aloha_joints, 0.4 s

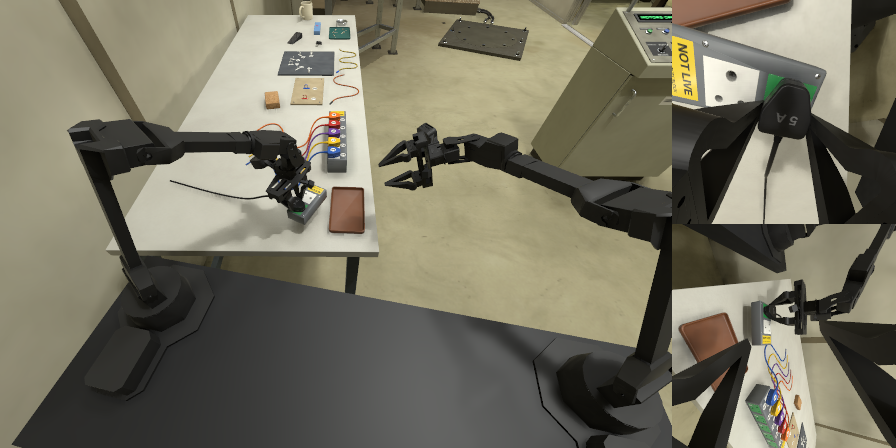R joints 35 31 76 75 65 -12, 416 1 1030, -23 91 -34, -12 32 94, 66. L joints 34 15 102 0 64 107, 392 243 895, -1 0 -100, -95 30 1, 39. Camera -133 15 1500, 61 12 -78, 20 -98 0
[0.599, 0.263, 1.776, 0.003, 1.109, 1.863, 0.59, 0.617, 0.543, 1.320, 1.315, 1.133, -0.203, 1.00]

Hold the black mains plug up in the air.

[0.635, 0.228, 1.693, 0.023, 1.180, 1.566, 0.44, 0.617, 0.543, 1.320, 1.315, 1.133, -0.203, 1.00]
